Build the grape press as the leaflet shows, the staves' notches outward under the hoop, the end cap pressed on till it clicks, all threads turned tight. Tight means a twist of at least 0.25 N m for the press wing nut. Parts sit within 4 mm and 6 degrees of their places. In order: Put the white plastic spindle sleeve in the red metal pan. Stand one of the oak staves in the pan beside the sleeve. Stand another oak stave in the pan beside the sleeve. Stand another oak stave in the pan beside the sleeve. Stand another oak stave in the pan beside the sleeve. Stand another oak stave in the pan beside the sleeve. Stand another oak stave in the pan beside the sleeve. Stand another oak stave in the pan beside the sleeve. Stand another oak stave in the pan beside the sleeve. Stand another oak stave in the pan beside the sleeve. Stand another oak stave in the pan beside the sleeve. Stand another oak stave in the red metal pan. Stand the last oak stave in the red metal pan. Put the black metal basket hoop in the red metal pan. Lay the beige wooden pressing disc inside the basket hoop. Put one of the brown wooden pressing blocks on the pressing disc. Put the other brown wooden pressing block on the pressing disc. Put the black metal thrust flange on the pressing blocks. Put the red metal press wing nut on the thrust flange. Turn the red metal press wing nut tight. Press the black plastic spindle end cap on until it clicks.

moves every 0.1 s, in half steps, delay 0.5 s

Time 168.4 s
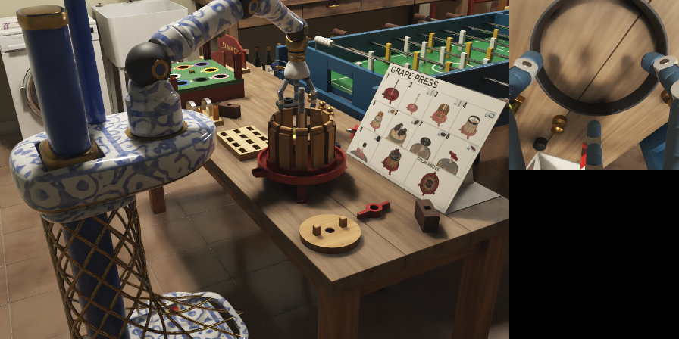C526 R528652693500600500589500546131t500423646i563536648m438536648e485555632

R503518502t500499499
R504540505
R504556508
R504564505
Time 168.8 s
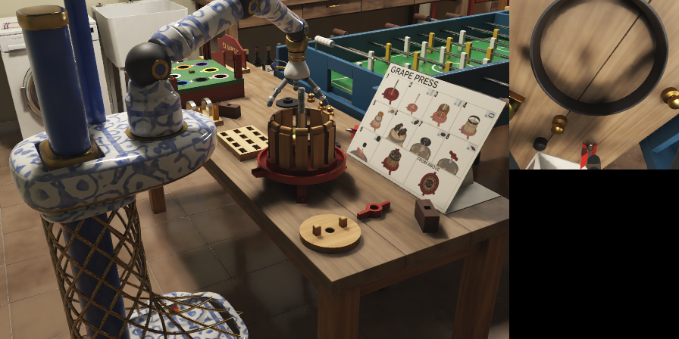C526 R528652693500600500589500546142t500392628i595555630m405555630e485555632

R503558502
R502544501
R500524500
hold
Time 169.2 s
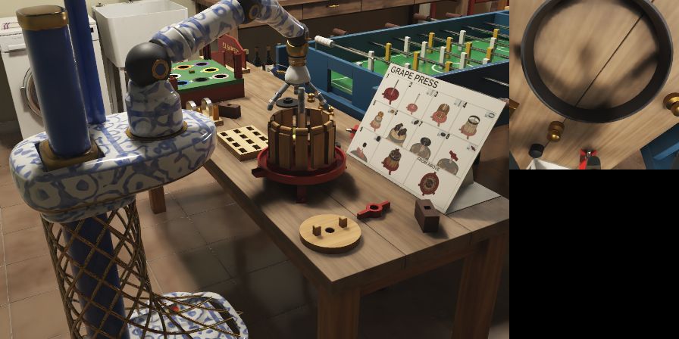C526 R529657694500600500589500546142t500391627i595555629m405555629e486558633

hold
hold
Rt500505503i496498503m505497503
Rt500510509i490494507m510494507
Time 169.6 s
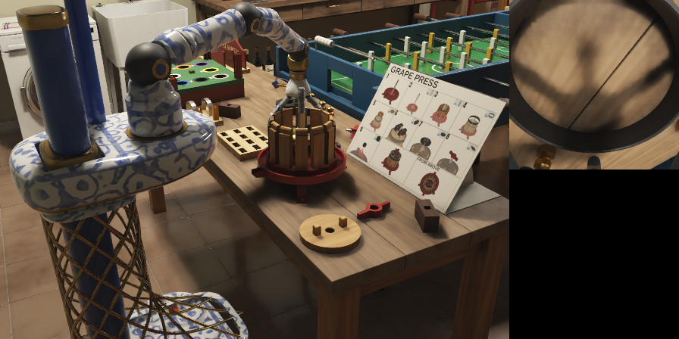C526 R529669695500600500589500546142t500391627i595555629m405555629e486568636

Rt500512510i489493509m511494509
Rt500512510i489494508m511494509
Rt500502501i491495507m509495507
R500502500t500508504i493496504m507496504
Rt500518508i480489510m520488509
Rt500529512i466481513m534481512
